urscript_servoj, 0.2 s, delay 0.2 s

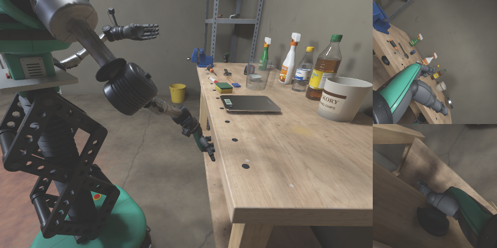R joints 17 43 -51 76 -4 -56 -81, 467 -434 11, 70 -69 -18, -13 13 -98, 0, tips 92 67 78, 20 33 103, 5 37 103, -9 35 101, -18 39 54. L joints 9 15 0 115 85 -52 43, 478 69 450, -3 -99 12, -100 3 4, 96, tips 15 12 123, 21 -106 124, 4 -106 125, -13 -107 122, -28 -104 102. Torso joints 345. Camera -116 -799 472, 63 62 -47, 71 -71 1
servoj([0.3035, 0.7582, -0.8836, 1.3332, -0.0768, -0.9697, -1.4102]) # right
rq_move(255) # right
set_thumb([0.092, 0.067, 0.078]) # right
set_index([0.020, 0.033, 0.103]) # right
set_middle([0.005, 0.037, 0.103]) # right
set_ring([-0.009, 0.035, 0.101]) # right
set_little([-0.018, 0.039, 0.054]) # right
servoj([0.1587, 0.2535, -0.0069, 2.0138, 1.4885, -0.9007, 0.7565]) # left
rq_move(0) # left
set_thumb([0.015, 0.012, 0.123]) # left
set_index([0.021, -0.106, 0.124]) # left
set_middle([0.004, -0.106, 0.125]) # left
set_ring([-0.013, -0.107, 0.122]) # left
set_little([-0.028, -0.104, 0.102]) # left
set_torso([0.345])

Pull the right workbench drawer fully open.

servoj([0.2786, 0.7971, -0.8767, 1.4311, -0.0674, -1.0267, -1.4054]) # right
set_middle([0.005, 0.036, 0.103]) # right
servoj([0.1579, 0.2538, -0.0063, 2.0149, 1.4890, -0.9008, 0.7565]) # left
